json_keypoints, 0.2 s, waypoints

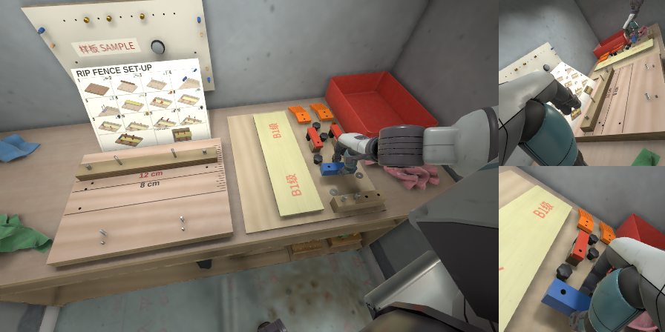R 377 -489 86, -1 0 -100, 91 -41 0, 11, tips 22 36 153, 23 81 155, 9 54 80. L 635 512 241, 9 -33 -94, -22 91 -35, 119, tips 21 14 152, 30 -130 154, 6 -130 154. Base. Head -27 54. Camera 141 -34 657, 53 -27 -81, -46 -89 0
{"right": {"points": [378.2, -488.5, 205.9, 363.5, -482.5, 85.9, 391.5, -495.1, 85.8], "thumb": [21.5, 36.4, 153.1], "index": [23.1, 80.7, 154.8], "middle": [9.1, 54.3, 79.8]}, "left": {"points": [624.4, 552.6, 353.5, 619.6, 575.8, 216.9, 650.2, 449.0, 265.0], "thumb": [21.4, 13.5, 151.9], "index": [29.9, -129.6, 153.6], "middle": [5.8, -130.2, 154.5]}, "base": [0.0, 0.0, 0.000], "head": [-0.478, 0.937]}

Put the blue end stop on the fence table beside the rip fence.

{"right": {"points": [406.6, -420.9, 245.0, 396.6, -418.7, 125.0, 415.9, -424.1, 125.0], "thumb": [23.6, 55.3, 148.0], "index": [26.1, 61.2, 149.0], "middle": [9.1, 56.4, 78.2]}, "left": {"points": [624.9, 552.6, 353.1, 619.9, 575.8, 216.5, 650.6, 449.1, 264.6], "middle": [5.8, -130.1, 154.5]}, "base": [0.0, 0.1, 0.000], "head": [-0.464, 0.938]}
